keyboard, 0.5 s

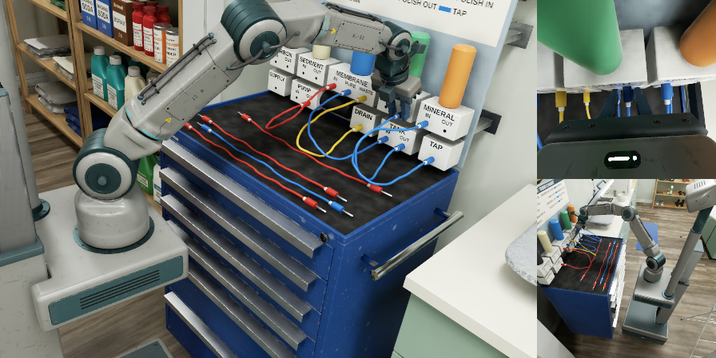R 369 460 1142, 36 87 34, 68 0 -73, 29. Base. Camera 588, 4 51 86, 100 -8 0

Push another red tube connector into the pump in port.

> a36 r31 s5 q4
